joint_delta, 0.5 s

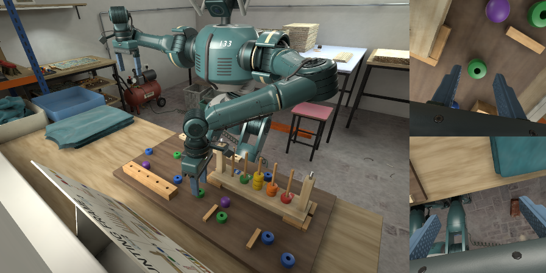R joints 122 82 -90 131 -65 110 -127, 286 -321 282, 0 0 -100, 0 -100 0, 110. L joints 96 42 -112 96 -87 72 -23, 482 213 61, 0 0 -100, 96 26 0, 46. Torso joints 331. Base. Camera 848 534 530, -66 -53 -52, -61 79 -3

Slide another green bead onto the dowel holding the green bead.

L479496494493484480502500 B500500500
